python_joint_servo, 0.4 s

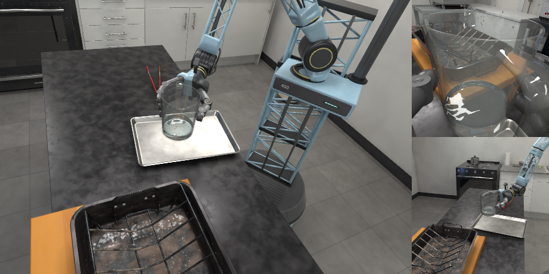R joints 62 37 23 128 115 62 -81, 692 -263 1124, 95 28 -14, 28 -96 2, 101, tips 0 -64 176, 30 64 179, 0 60 178, -30 56 178. Torso joints 561. Camera 1301 108 1659, -68 -30 -67, -50 85 13
arm.servo_j([1.083, 0.639, 0.394, 2.228, 2.005, 1.079, -1.413])
arm.gripper.move(0.101)
arm.move_thumb(0.000, -0.064, 0.176)
arm.move_index(0.030, 0.064, 0.179)
arm.move_middle(0.000, 0.060, 0.178)
arm.move_ring(-0.030, 0.056, 0.178)
torso.move(0.561)

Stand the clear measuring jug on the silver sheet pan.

arm.servo_j([1.192, 0.710, 0.319, 2.307, 1.931, 1.184, -1.519])
arm.gripper.move(0.086)
arm.move_thumb(0.000, -0.039, 0.175)
arm.move_index(0.030, 0.057, 0.180)
arm.move_middle(0.000, 0.045, 0.178)
arm.move_ring(-0.030, 0.042, 0.177)
